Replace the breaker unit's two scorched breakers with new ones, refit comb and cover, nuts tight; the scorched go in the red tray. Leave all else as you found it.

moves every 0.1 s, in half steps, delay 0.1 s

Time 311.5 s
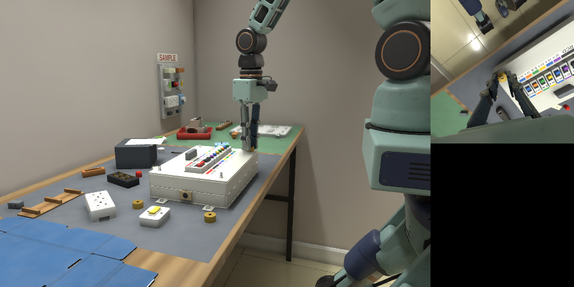C514 R521556482500600500429500430023e567419449

R500500500500616498500
R502500500500616500500
R502500500500616500500
R502500500500616500500e483500482
R500500500500614500500
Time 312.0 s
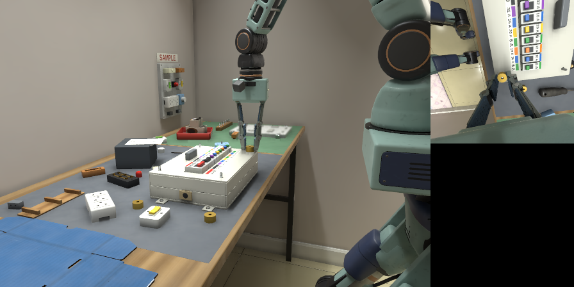C514 R521557482500600500405500531023e561419443

R500498500500614500500
R500498500500614498500
R500498500500616498500
R502498500500618498500e481502481
R502498500500614500500
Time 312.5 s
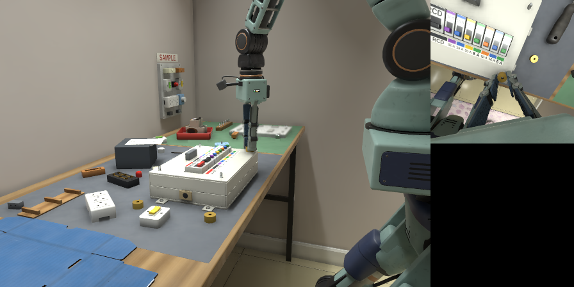C514 R521557482499600500473500596023e555419438

R502498500500604500500
R500498500500586498500
R500498500500556498500
R500498500500524500500
hold
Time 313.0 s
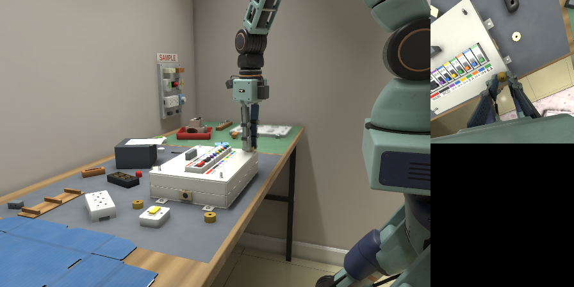C514 R521557482500600500554500584023e550420433

hold
R502498500500500500510
hold
hold
hold
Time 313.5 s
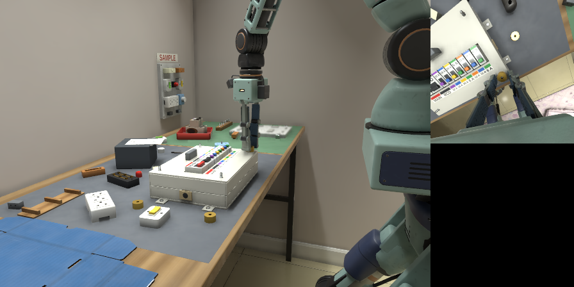C514 R521556482500600500557500582034e551420433

R500500500500482500500
R500500500500452500500
R500500500500422500500
R500500500500400500500
R500500500500388500500
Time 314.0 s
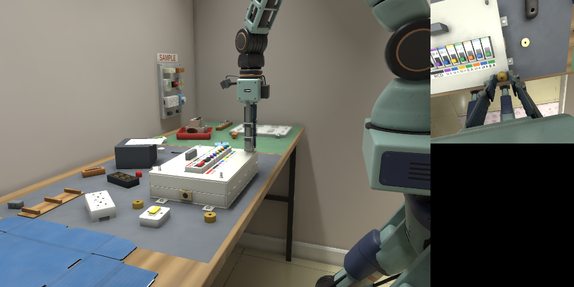C514 R521556482500600500517500598034e552420435

R500500500500382500500
R500500500500384500500
R500500500500386500500
R500500500500382500500e526500526
R500500500498382500500
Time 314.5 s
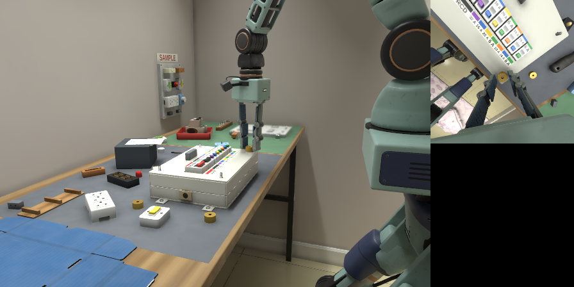C514 R521556482500600500428500569034e558419440

R500500500498386500500
R498500500500386500500
R500500500500384500500
R500500500500384500500
R500500500500382500500
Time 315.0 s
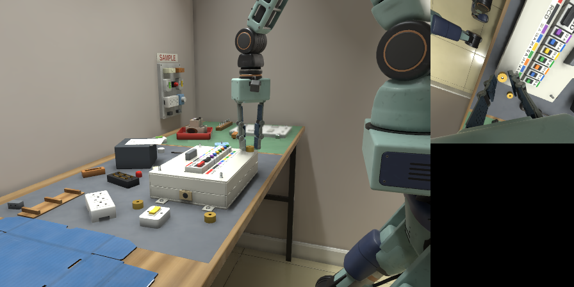C514 R521556482500600500409500458034e564419446

R500502500498382500500
R502502500498386500500
R500500500500386502500
R500498500500382502500
R500500500500384500500e527508530
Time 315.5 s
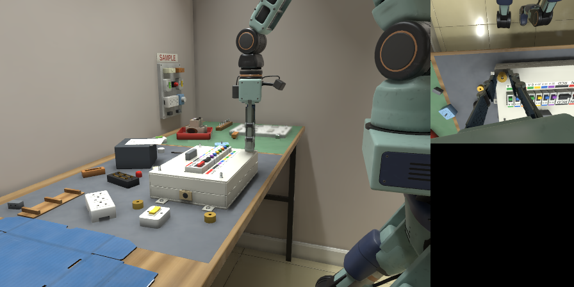C514 R521556483500600500498500400034e569420452

R500500500500386500500
R500500500500386502500
R500500500500384502500
R500502500500382500500
R500500500500382500500
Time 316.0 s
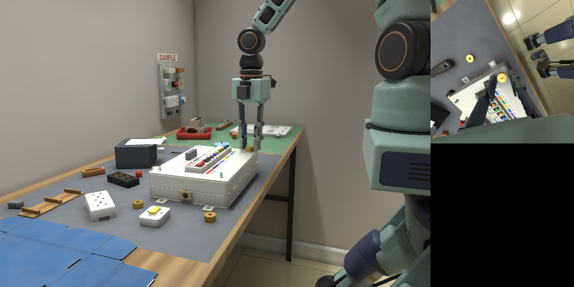C514 R521556483500600500582500442034e576422460

R500500500500384502500
R500500500500384502500
R500500500500386500500
R500500500500384500500
R500500500500382502500e537530541
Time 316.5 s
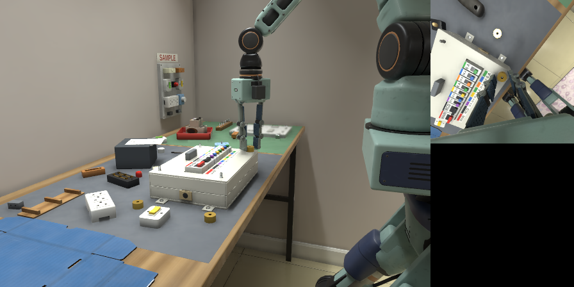C514 R521556483500600500583500556034e584427468

R500500500500398502500
R500500500500416502500
R500500500500444500478
R500502500500476500500
hold
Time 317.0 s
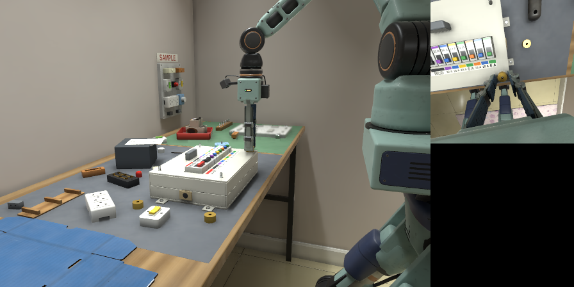C514 R521556483500600500521500598030e591433476

hold
hold
hold
hold
hold
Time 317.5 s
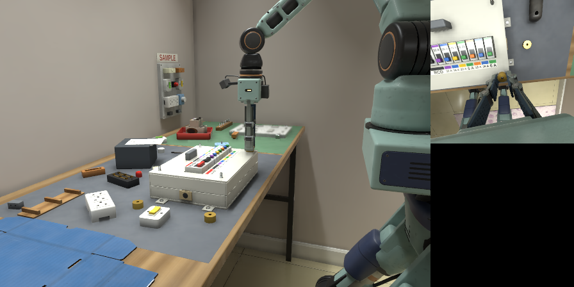C514 R521556483500600500521500598023e591433476

R502500500500518500500
R502500500498548500500
R502500500498578498500
R502500500498600498500
R500500500500614498500
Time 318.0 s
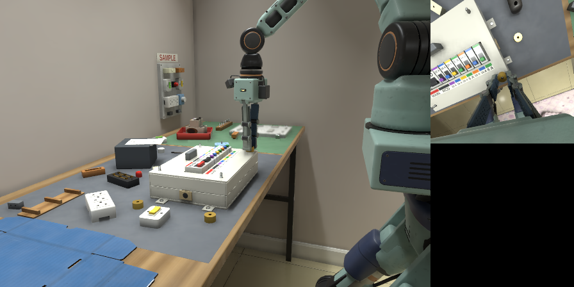C514 R521556483500600500559500581023e588431473

R500500500500618498500
R500500500500616498500
R500500500500616498500
R500500500500616498500e473486472
R500500500499616496500
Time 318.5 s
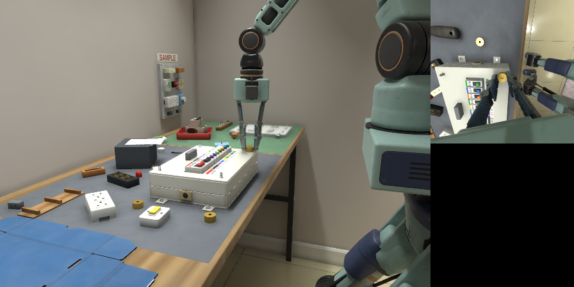C514 R521556483499600500599501483023e580424464

R500500500497614496500
R500500500500614498500
R500498500500616498500
R500498500500614498500
R500498500500616498500
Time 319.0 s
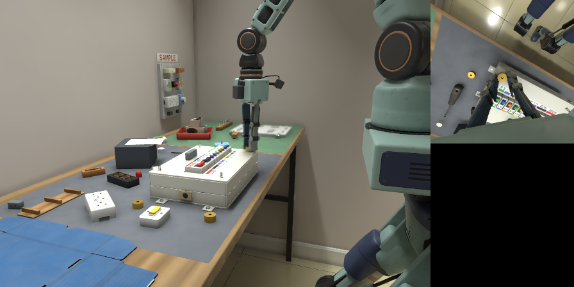C514 R521556483499600500531501405023e573421456

R500498500498616498500
R500498500498616498500
R500498500498616498500e483498484
R500498500500618500500
R500498502500616500500
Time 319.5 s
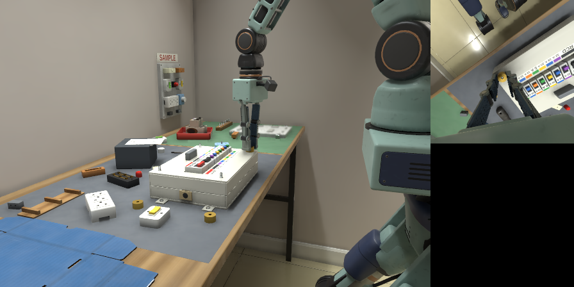C514 R521556482500600500430500429023e566419449

R500498502500618500500
R500498502500614500500
R500498502500614500500
R500496502500616500500
R500496502500616498500e483498482
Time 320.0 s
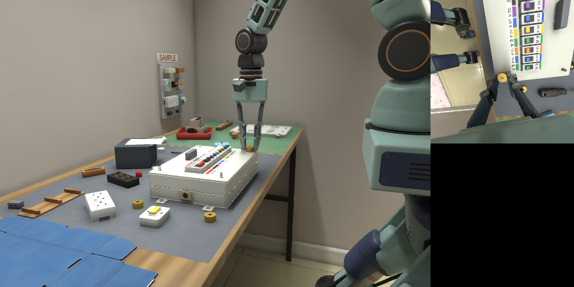C514 R521557482500600500405500530023e561419444

R500496502500618498500
R500496502502618500500
R500496500502622500500
R498496500500618500500
R500498500500618500500
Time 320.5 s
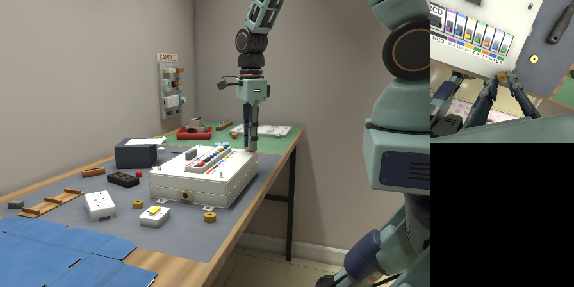C514 R521556482500600500482500598024e555419438

R500498500502610500500
R500498500502588500500e487502484
R500498502500556500500
R502498500500528500500
hold
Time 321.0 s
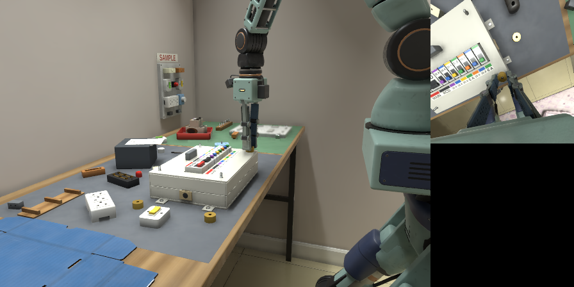C514 R520556482500600500555500584024e551420434

hold
R502498500500506500500
R502498500500512500500
R500498500500518500500
R500498502500522500500
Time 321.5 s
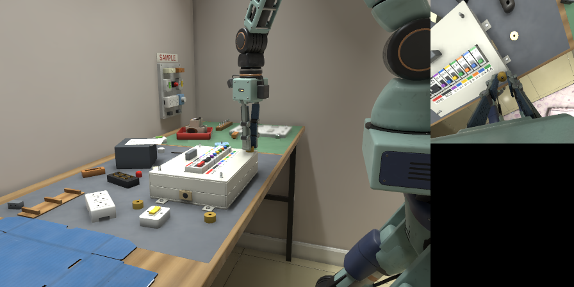C514 R521556482500600500559500581023e551420433

R500498502500520500500
R502498502502516500500
hold
hold
R500498502500502498511
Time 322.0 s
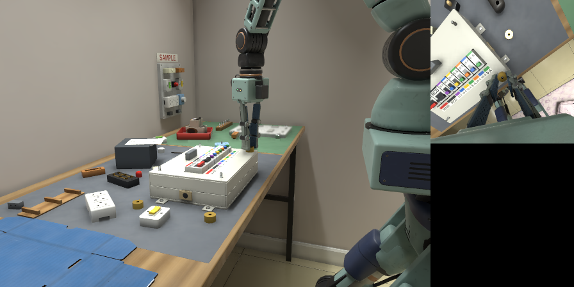C514 R520556482499600500570500571023e550420432

hold
hold
hold
R502502498500498500500
R502502498500480500500
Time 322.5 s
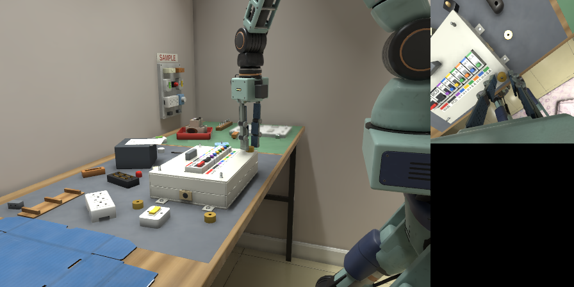C514 R521556482500600500571500571034e550420432

R500500500500458500500
R500502500500442500500
R498502500500434500500
R500502500500440500500
R500502500500456500478
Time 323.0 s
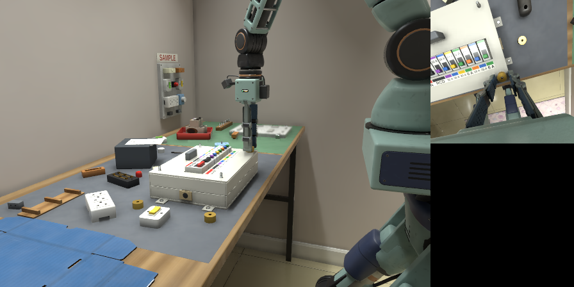C514 R521556482500600500537500593034e552420434

R500502498498474500500
hold
hold
hold
hold
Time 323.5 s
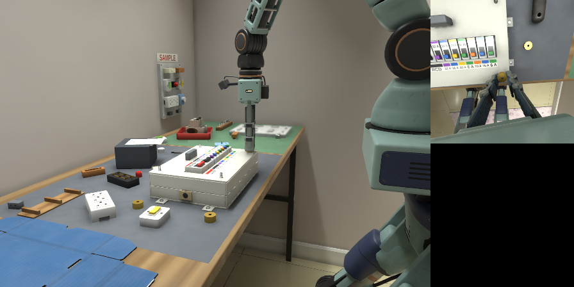C514 R521557482500600500516500599024e553420436

hold
hold
hold
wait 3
R500500500500508500500
R500500500500518500500
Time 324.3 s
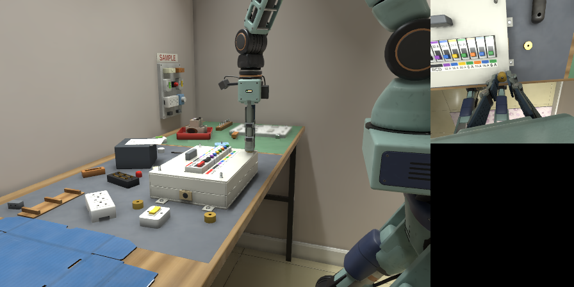C514 R521557482500600500516500599023e553420436

R500500500500534500500
R500500500500546500500
R500500500502552500500
R500500500502552500500
R500500500500542500500
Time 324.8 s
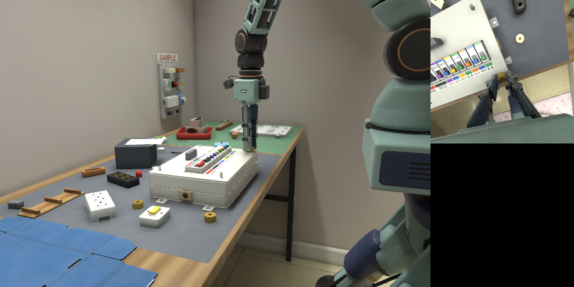C514 R520557482500600500549500587024e551420434

R500500502500526500500
R500500502500512500500
hold
R500500500500502500500
hold
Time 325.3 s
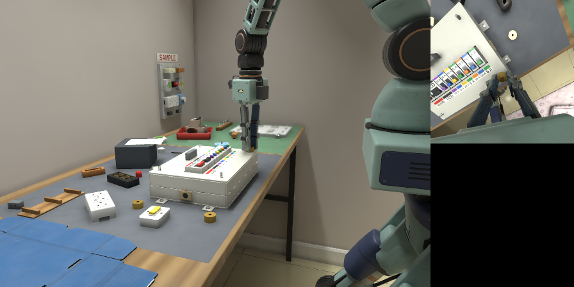C514 R520557482500600500563500578023e549421432

hold
R500500500500500500513
hold
hold
hold
R500498500
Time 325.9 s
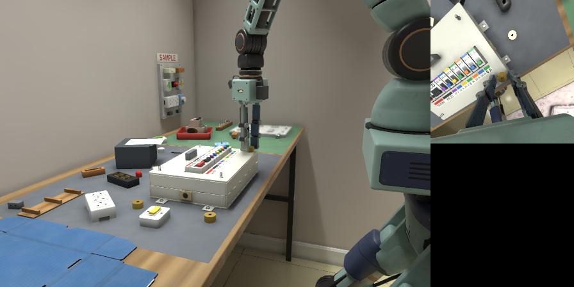C514 R521557482500600500563500577036e549421432

R500492500
R500482502500494500500
R499472504500480500500
R496466511500460500500
R491470520500436500500
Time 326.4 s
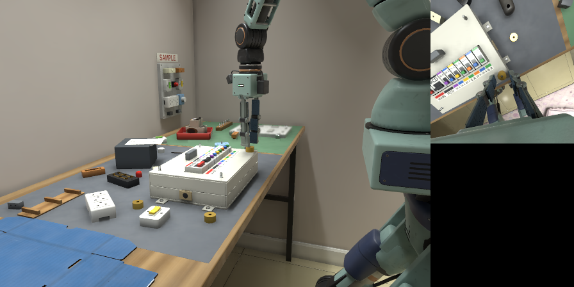C514 R520553482500600500558500582036e552419431

R488480528500414500500
R487492534500402500500
R486498539500396500500
R486500539500394500500
R486502539500394500500
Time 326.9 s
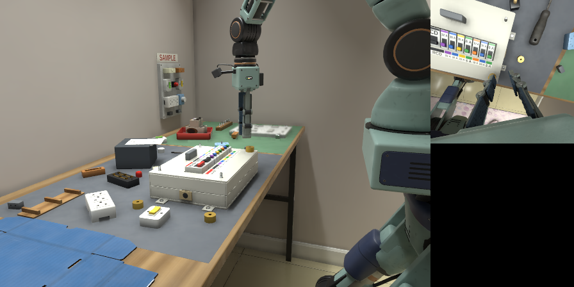C514 R517548491500600500473500596036e555419437

R486504539500394500500
R487508534500396500500
R488516530500394500500
R490524524500394500500
R491532520500396502500
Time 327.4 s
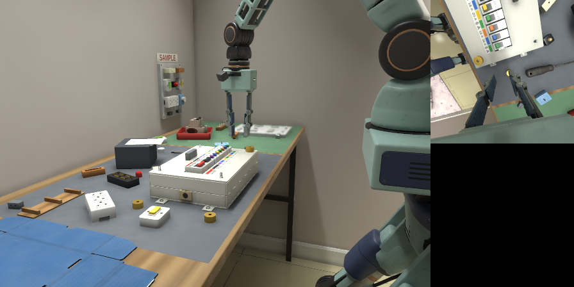C514 R514551501501600500404501529036e555423448

R493536517500398502500
R495538517500396500500
R493538517500396500500
R494536515500402500500e516526548
R496530513500414502500e517524542
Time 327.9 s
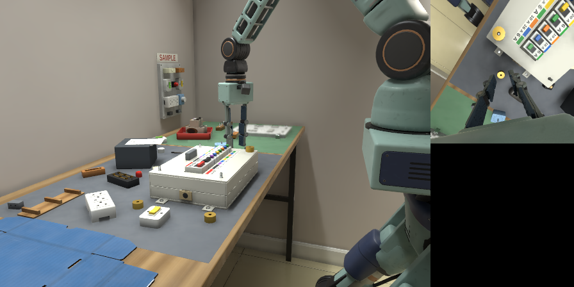C514 R512561506501600500422500437036e556430460

R495520509500438502500
R497514505500460500500
R498506502500482500500
R500502502
hold
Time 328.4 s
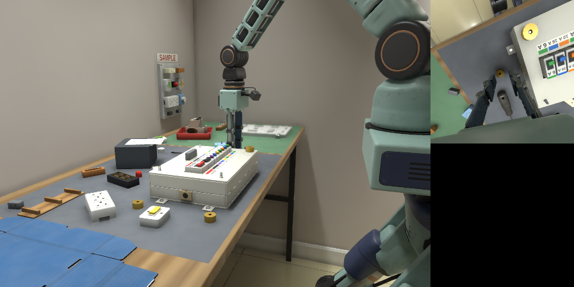C514 R511565507500600500455500411036e558434467

hold
R500502500
R502506502
R503514504
R503518506
R503524506
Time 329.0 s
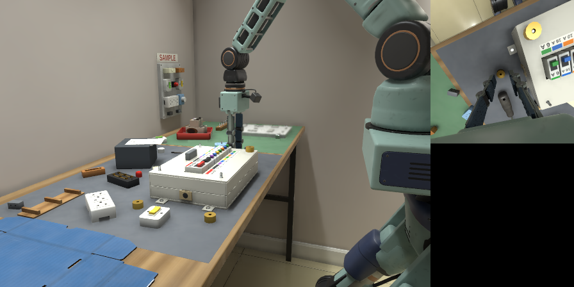C514 R511567508500600500455500411036e558435468

R503526504
R502524502
R500520500
R500512502
R500508502
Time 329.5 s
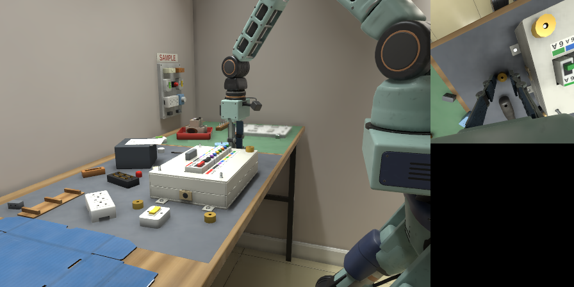C514 R512573509500600500455500411036e556438471

hold
hold
R500500498500500500476
hold
hold
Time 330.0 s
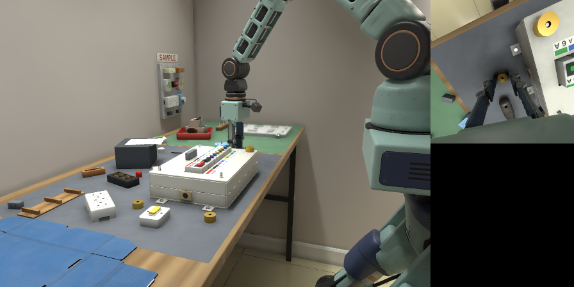C514 R512574509500600500455500411033e556439471

hold
hold
hold
hold
hold
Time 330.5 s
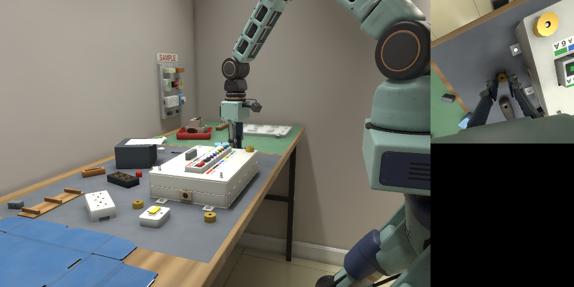C514 R512574509500600500455500411023e556439471

R500490500
R500480500
R500462500500498500500
R498448500500492500500
R496440499500474500500
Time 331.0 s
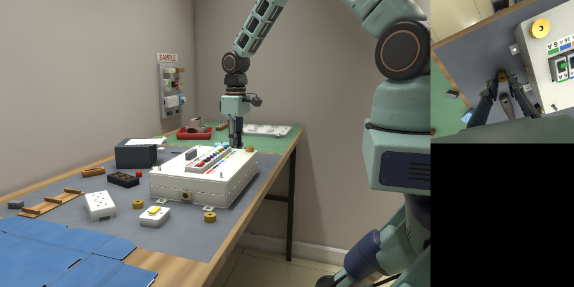C514 R512570509500600500455500411023e557437469

R491444497500454500500
R487450496500432500500
R483456493498412500500
R481462493498402500500
R481468493500400500500
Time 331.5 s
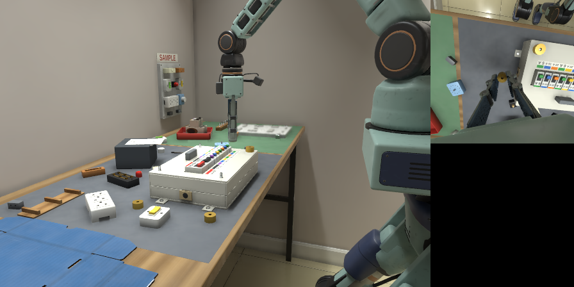C514 R509554508500600500515500401023e564431467

R476474490500398502500
R474480486500396502500
R467490485500398500500
R463496483500396500500e504522526
R461500482500398500500
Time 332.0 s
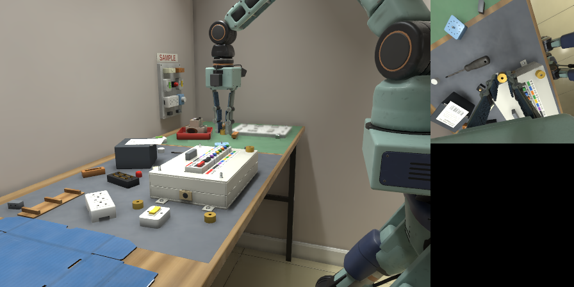C514 R501549504500600500590500456023e568432470

R461500482500396502500
R461500482498398502500
R461500482498396502500
R463500481500398502500
R463502481500398502500
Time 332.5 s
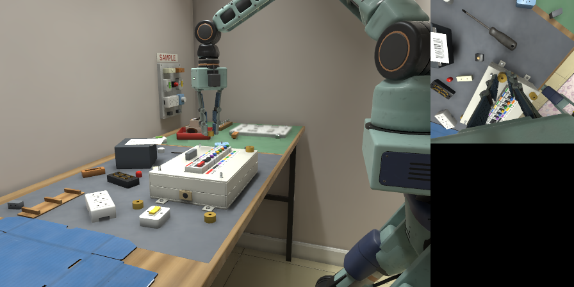C514 R492548500500600500591500541023e566440477

R465504483500406502500
R472506486500418502500
R480506491500440502500
R489506494500464500500
R496502499500482500500
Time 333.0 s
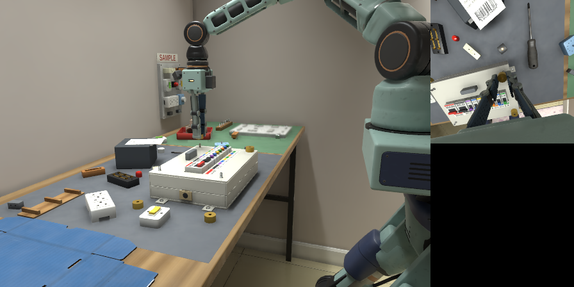C514 R483550496500600500531500595023e563447482

hold
R500500500
hold
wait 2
R502500500e503506506
R502502502
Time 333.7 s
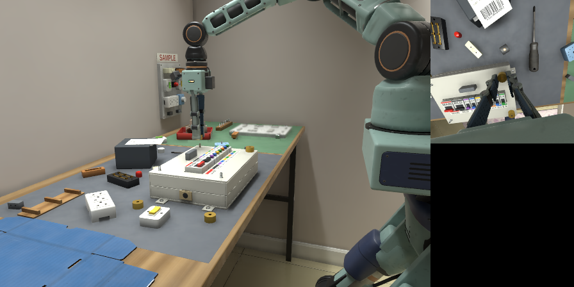C514 R483550496500600500526500597023e563448482

R503504504
R503506506
R503508506
R503510506
R502512502
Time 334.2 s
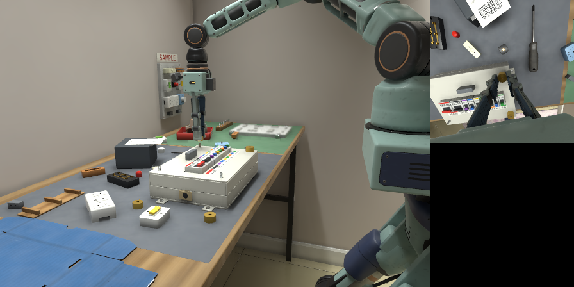C514 R484551497500600500526500597023e564449483

R502512500
R500512500
R500510500
R500508500
hold
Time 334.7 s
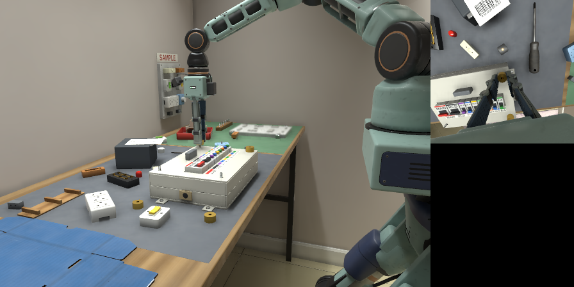C514 R484555497500600500526500597023e563450484

hold
hold
R500504500
R500506500500506500500
R500506500500532500500
R502502500500562500500
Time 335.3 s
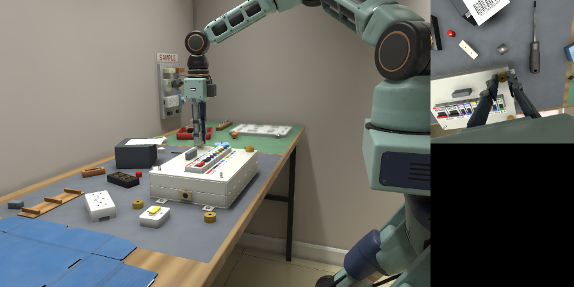C514 R484556497500600500527500596023e563451484

R502502500500590498500
R502502500500608498500
R502502500500616498500
R502502500500616498500e482482476
R502502500500616498500
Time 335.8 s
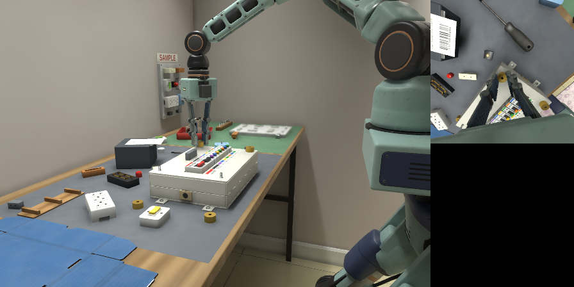C514 R484556497500600500590500543023e559445478

R502502500500618498500
R502504500498616498500
R502504500498618498500
R502504500499614496500
R502504500499614496500
